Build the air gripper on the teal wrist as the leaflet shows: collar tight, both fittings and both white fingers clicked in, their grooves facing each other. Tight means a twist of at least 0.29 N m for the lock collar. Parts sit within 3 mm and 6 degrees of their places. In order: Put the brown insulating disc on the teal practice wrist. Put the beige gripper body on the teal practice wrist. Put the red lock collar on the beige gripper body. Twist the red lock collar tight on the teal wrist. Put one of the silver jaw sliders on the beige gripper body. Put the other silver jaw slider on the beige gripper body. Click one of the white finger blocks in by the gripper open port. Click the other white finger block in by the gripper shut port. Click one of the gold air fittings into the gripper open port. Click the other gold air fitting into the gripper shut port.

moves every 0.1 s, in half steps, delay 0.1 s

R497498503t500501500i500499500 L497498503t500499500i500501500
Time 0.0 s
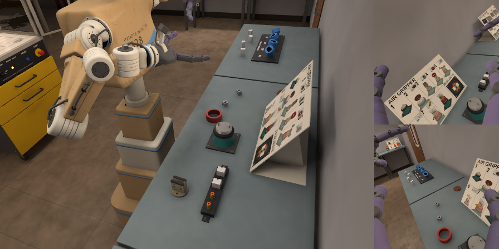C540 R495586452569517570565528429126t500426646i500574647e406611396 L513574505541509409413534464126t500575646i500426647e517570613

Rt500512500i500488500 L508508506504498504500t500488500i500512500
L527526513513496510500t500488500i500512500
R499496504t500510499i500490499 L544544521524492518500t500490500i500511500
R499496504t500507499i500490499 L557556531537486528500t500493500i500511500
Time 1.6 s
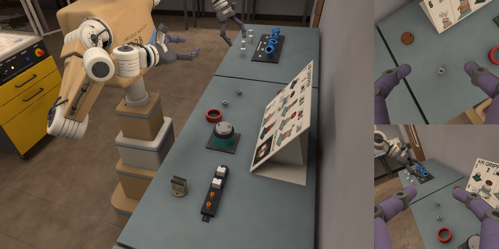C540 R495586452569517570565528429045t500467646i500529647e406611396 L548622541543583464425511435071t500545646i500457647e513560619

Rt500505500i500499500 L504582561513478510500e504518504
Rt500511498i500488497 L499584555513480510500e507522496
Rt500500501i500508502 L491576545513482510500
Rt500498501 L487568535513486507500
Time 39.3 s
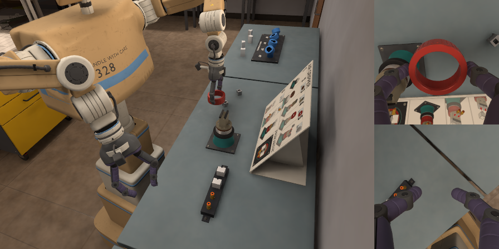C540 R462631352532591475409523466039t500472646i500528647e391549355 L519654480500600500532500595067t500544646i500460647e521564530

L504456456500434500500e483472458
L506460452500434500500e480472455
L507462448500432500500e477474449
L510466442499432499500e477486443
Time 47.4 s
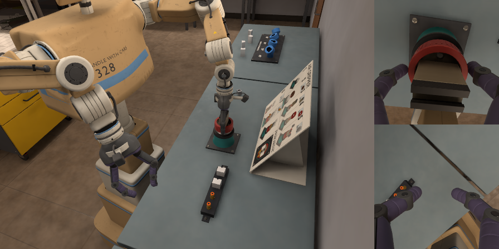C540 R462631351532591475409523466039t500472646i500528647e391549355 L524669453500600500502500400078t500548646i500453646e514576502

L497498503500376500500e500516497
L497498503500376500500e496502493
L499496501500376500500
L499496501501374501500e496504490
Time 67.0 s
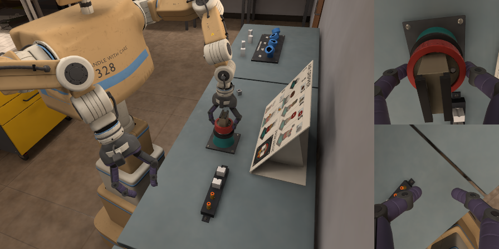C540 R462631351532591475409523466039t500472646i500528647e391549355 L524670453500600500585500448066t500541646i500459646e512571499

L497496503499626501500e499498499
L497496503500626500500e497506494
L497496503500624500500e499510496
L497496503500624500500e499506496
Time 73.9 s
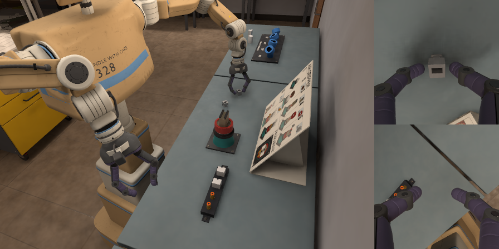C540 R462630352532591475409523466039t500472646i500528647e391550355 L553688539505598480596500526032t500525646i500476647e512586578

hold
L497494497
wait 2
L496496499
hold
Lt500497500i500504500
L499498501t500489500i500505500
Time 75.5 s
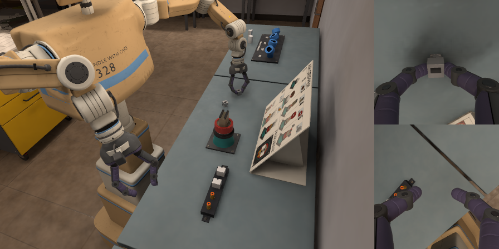C540 R462630352532591475409523466039t500472646i500528647e391550355 L553689539505598480596500526014t500515645i500484646e512586578

L494452494500502500500t500478489i500531483
L489432477500506500500t500479490i500530484
L485420456500510500500i500529485
L477422438501512501500
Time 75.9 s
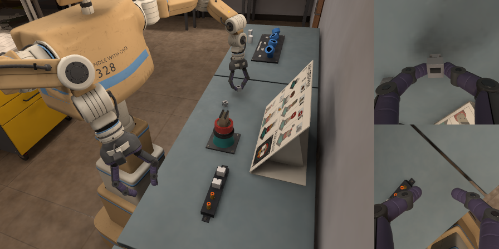C540 R462630352532591475409523466039t500472646i500528647e391550355 L551679536505598480597500524014t500514645i500483646e510582580

L473426422501514501500t500480491i500528486
L469434415501516501500
L466440412501516501500
L465442408501516501500
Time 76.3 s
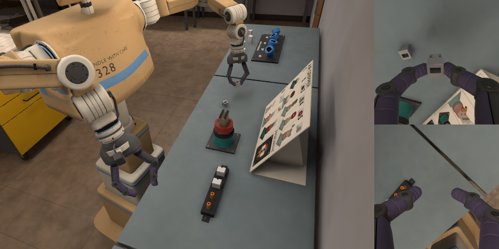C540 R462631352532591475409523466039t500472646i500528647e391550355 L547666523504598480599500516015t500515645i500483646e513578576

L465446408499518501500t500481491i500527487e527468434
L466452407499518501500e526466426
L466456407500518500500i500526487
L465458405500520500500t500481492
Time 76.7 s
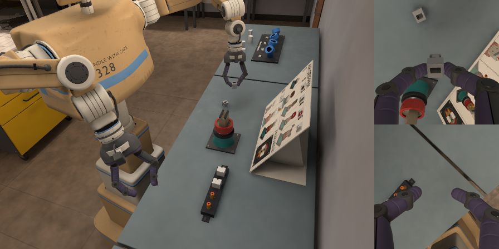C540 R462630352532591475409523466039t500472646i500528647e391549355 L540655501500598481600500502015t500515645i500483646e519570560

L463460404499520501500
L463464404499518501500
L463466404499518501500
L463470401500518500500t500482492i500525488
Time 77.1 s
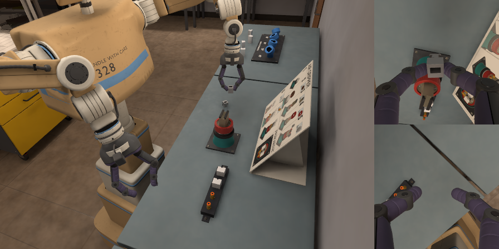C540 R462631352532591475409523466039t500472646i500528647e391549355 L532647481497598481599500488015t500515646i500483646e522566543

L463474401499518499500t500483492i500524489
L463480404497516500500e486484404
L462484400497516500500i500523489
L463496401497516500500
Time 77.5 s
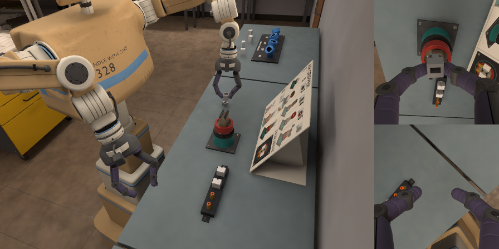C540 R462631351532591475409523466039t500472646i500528647e391550355 L525643459495598481597501476015t500515646i500483646e519562522

L465512405499514501500
L473534425499512499500i500525489
L482552450499510499500
L496546490497506500500
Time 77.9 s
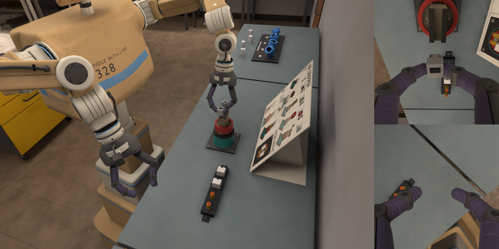C540 R462631351532591475409523466039t500472646i500528647e391549355 L519646442493598482594501467015t500514646i500483646e515565508

L506530517
L507510524
L501502513499500499500
L499498504
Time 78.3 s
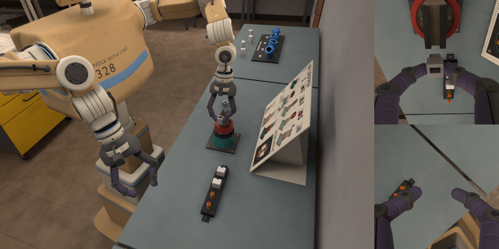C540 R462630352532591475409523466039t500472646i500528647e391549355 L519653442492598481593501464015t500514646i500483646e516569508

hold
hold
L499496504
L500496506
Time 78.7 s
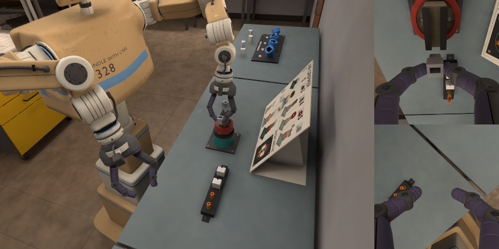C540 R462631351533591475409523466039t500472646i500528647e391550355 L519653442492598481593500464015t500514646i500483646e516569508

L504494510504502499500
L507494516
L507496518504502499500
L506498523
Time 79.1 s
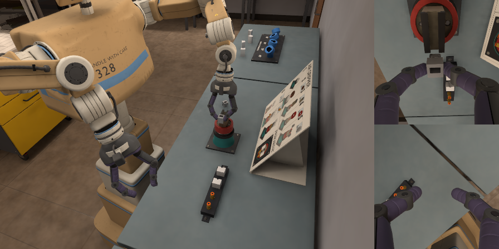C540 R462631351532591475409523466039t500472646i500528647e391550355 L520653443493598483593500463015t500514646i500483646e516569507

L506496523
L506496523
L507496521
L506496520
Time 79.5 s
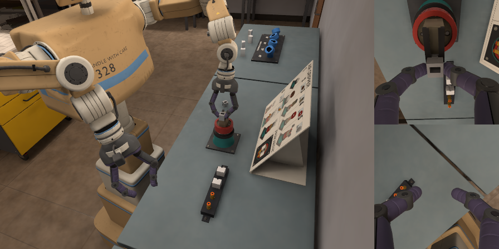C540 R462631351532591475409523466039t500472646i500528647e391550355 L522653448493598484593500463015t500514646i500483646e517568511

hold
hold
hold
hold
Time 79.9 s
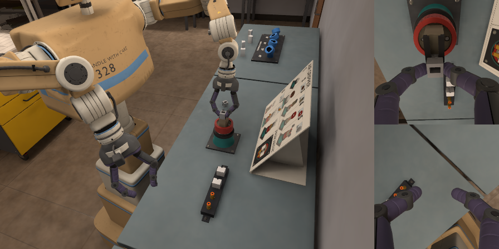C540 R462631351533591475409523466039t500472646i500528647e391550355 L522653449493598484593500463015t500514646i500483646e518568512

Lt500490496i500515494
L499496504t500498499i500503499
Lt500502500i500498500
L497492503t500504500i500497500
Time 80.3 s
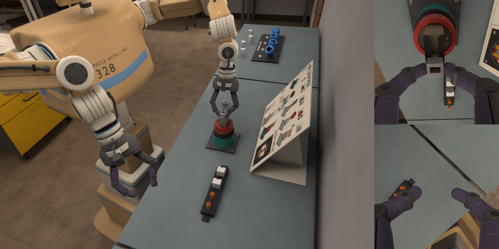C540 R462631351532591475409523466039t500472646i500528647e391549355 L523653449493598484593501463016t500515646i500482647e518568512

L499474504t500508500i500493500
L500458514500498500500t500508500i500493500
L503466545499490496500i500497500
L507484578496482490500t500502500e521490581
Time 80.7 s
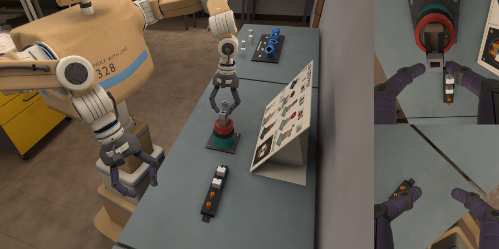C540 R462631351532591475409523466039t500472646i500528647e391550355 L523648450493598484593500463030t500523646i500476647e517566513

L513500598494474486500e520494596
L513510606496470484500e515504598
L510516603499468487500e508512588
L510520603499466490500
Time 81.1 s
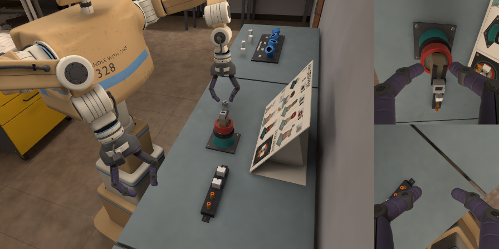C540 R462630352533591475409523466039t500472646i500528647e391549355 L526648470508598480598489483033t500525646i500475647e522565538

L513524600500466494500
L511528599503466500500
L513532598501466504500
L514538596500468508500
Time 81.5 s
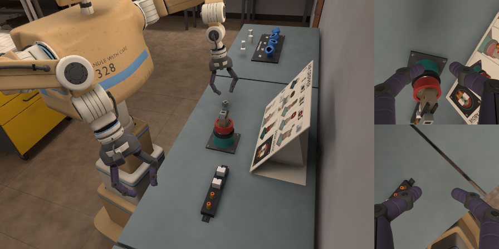C540 R462631352533591475409523466039t500472646i500528647e391550355 L529654491515597483599486507033t500525646i500476647e521570556

L513548595497470511500
L513554586496472513500
L510566578494474511500e473536564
L507572561494478508500e480534545
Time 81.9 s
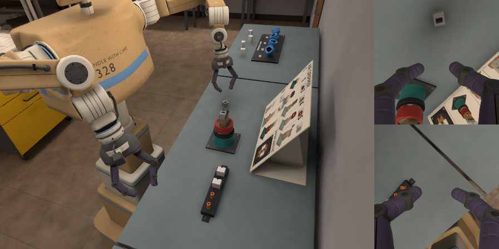C540 R462630352532591475409523466039t500472646i500528647e391550355 L531663508511598484596494527033t500525646i500476647e517577569

L503572540496484507500e487532524
L500562520497488503500e499526501
L499534504e503516494
L497510500
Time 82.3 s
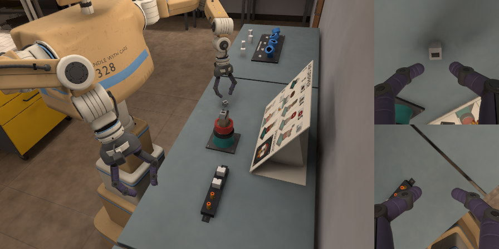C540 R462630352532591475409523466039t500472646i500528647e391550355 L532678517508598482592500539033t500525646i500476647e514583575

hold
hold
L497514494499500501500
L497532492
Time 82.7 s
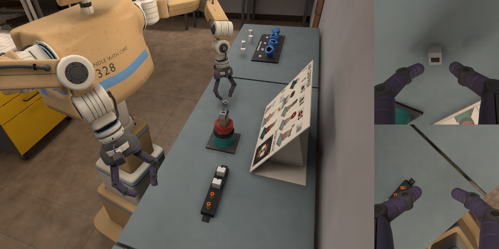C540 R462630352532591475409523466039t500472646i500528647e391550355 L532680517508598482592499539033t500525646i500476647e514584575

L497538494
L499532499
L497518500
hold
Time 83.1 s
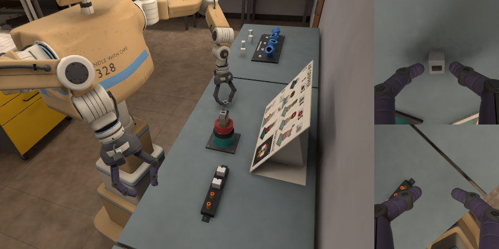C540 R462631352532591475409523466039t500472646i500528647e391550355 L532687516507598481592501539033t500525646i500476647e515587572

hold
hold
Lt500494500i500506500
Lt500496499i500506498
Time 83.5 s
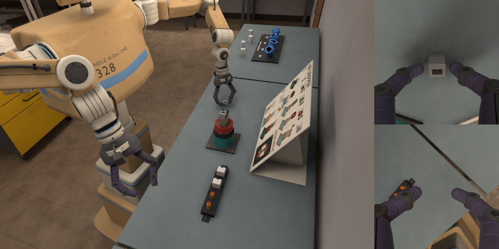C540 R462630352532591475409523466039t500472646i500528647e391550355 L532688516508598481592500539030t500524646i500477647e515588572

Lt500485495i500522492
Lt500496500i500504500
Lt500501501i500499501
Lt500487495i500519492
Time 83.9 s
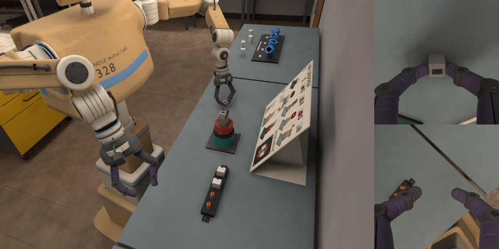C540 R462631352532591475409523466039t500472646i500528647e391550355 L532688516508598481592500539018t500518645i500483645e515588572

Lt500474486i500537477
Lt500468481i500543469
L497494500500502500500i500542470
L497474500500504500500t500468482i500543470
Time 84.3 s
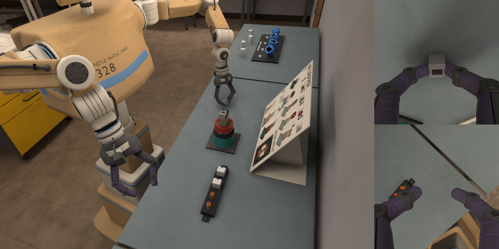C540 R462631352532591475409523466039t500472646i500528647e391550355 L532688516507598481592500539014t500516644i500486644e515587572

L497452497500506500500t500469482
L499430484500514500500
L499418470501522499500
L497416449503532500500
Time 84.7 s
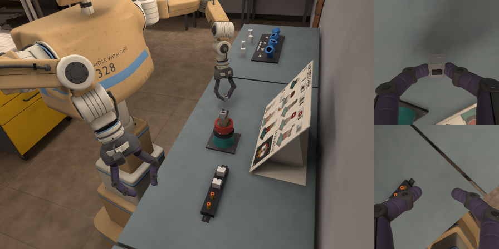C540 R462630352532591475409523466039t500472646i500528647e391550355 L532678514506598480595500532014t500516644i500485644e515584574

L496424434503536500500e526456443
L496432419501540501500
L494442415501540501500
L493450408500542500500
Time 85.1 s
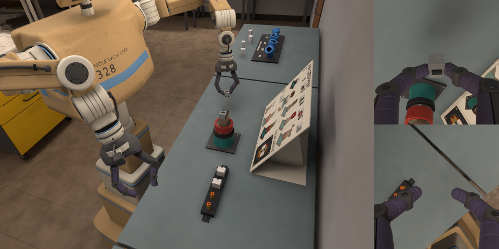C540 R462631352532591475409523466039t500472646i500528647e391550355 L532662497500598481600500503014t500516644i500485644e520574560

L493458405500542500500
L492466404499540501500
L490470405497536500500
L489476412497530500500
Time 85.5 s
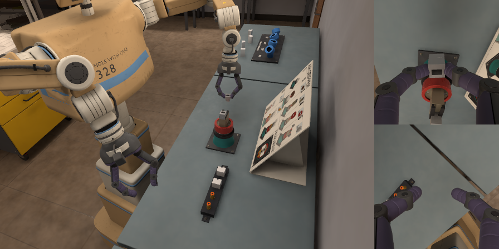C540 R462631352532591475409523466039t500472646i500528647e391550355 L530655477494598481597501474014t500516644i500485644e523570541

L487482425497522500500
L485490442499512499500
L486496460499506499500
L489498480
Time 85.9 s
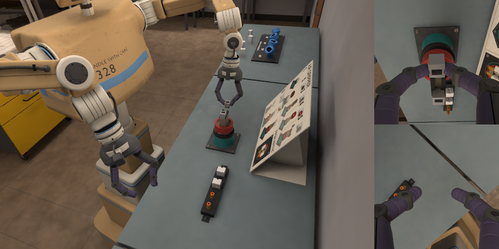C540 R462631351532591475409523466039t500472646i500528647e391550355 L528653464492598481593500463014t500516644i500485644e522569528

hold
hold
hold
L500496503
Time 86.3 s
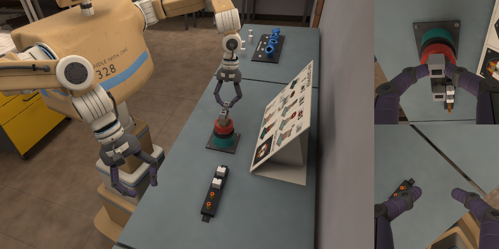C540 R462631351532591475409523466039t500472646i500528647e390550355 L527653463492598481593500463014t500516644i500485644e522569528

L500496500
L499496496503500500500
L496498490504502499500
L494498486504502499500
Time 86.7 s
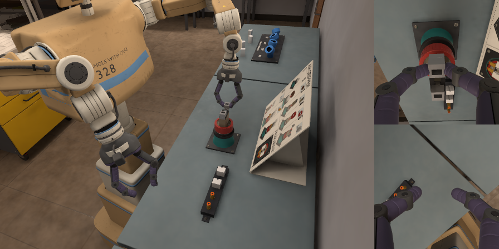C540 R462631352532591475409523466039t500472646i500528647e390550355 L527653462492598482593500463014t500516644i500485644e521568525

L492498486
L490498484
L489498480
L487498476
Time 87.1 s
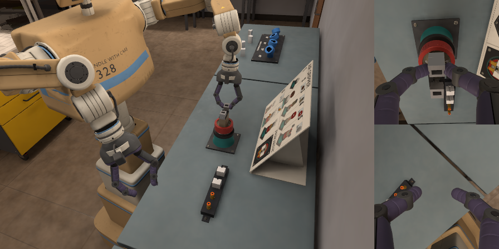C540 R462630352532591475409523466039t500472646i500528647e391550355 L527653459493598484593501463014t500516644i500485644e521568522

L489498480
L490498487
hold
hold
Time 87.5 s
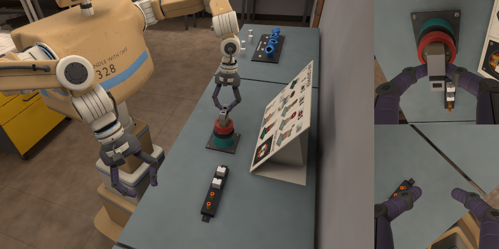C540 R462631351532591475409523466039t500472646i500528647e391550355 L525653456493598484593501463014t500516644i500485644e520568519

hold
L504498513
L508496525
L513498535
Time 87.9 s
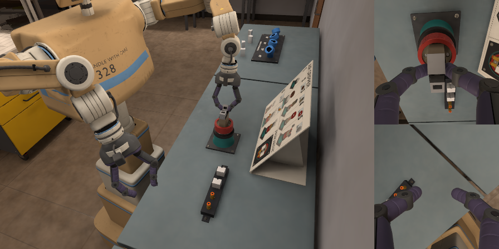C540 R462631351532591475409523466039t500472646i500528647e391550355 L526653457493598484593501462014t500516644i500485644e520568520

L513498535
L507498524
hold
hold
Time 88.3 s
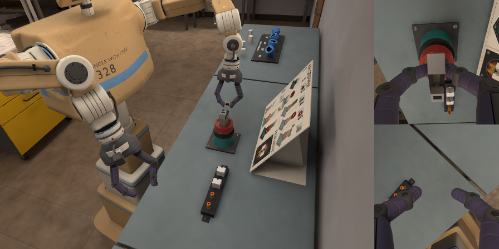C540 R462631352532591475409523466039t500472646i500528647e390550355 L528653463493598483593500462014t500516644i500485644e521568525

hold
hold
L499496504
L500498506
hold
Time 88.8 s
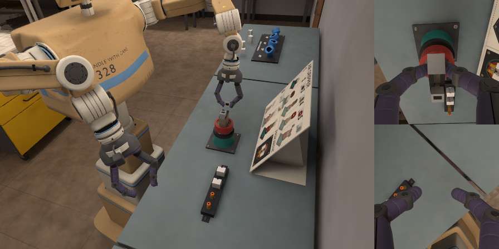C540 R462631351532591475409523466039t500472646i500528647e390550355 L528653463493598483593501462014t500516644i500485644e521568526

L499498504
hold
hold
L499496504490500504500
L499496504480500508500
